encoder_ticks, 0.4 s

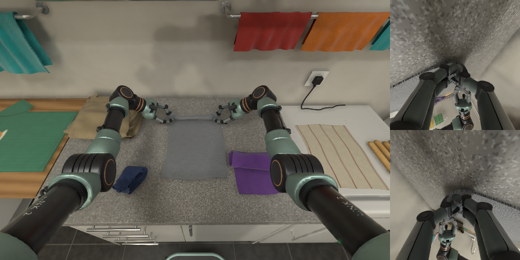R joints 47 2 45 45 -78 155, 699 -103 183, 24 67 -70, -88 -15 -45, 0, tips 0 -2 144, 12 2 145, -12 4 147. L joints 47 4 44 47 -79 153, 699 115 184, 23 -68 -70, 88 -16 45, 0, tips 0 4 145, 12 -2 147, -12 -3 147. Torso joints 781. Base. Head 0 50. Camera 132 0 778, 64 0 -77, 0 -100 0
2578,2074,2559,2562,1157,3812,0,0,-2,144,12,2,145,-12,4,147,2583,2090,2548,2584,1150,3792,0,0,4,145,12,-2,147,-12,-3,147,781,0,0,2048,2047,2620

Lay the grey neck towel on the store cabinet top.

2570,2078,2576,2561,1143,3650,0,0,26,124,12,-19,133,-12,-22,132,2569,2095,2575,2582,1141,3638,0,0,-26,124,12,23,132,-12,21,133,781,0,0,2048,2047,2619
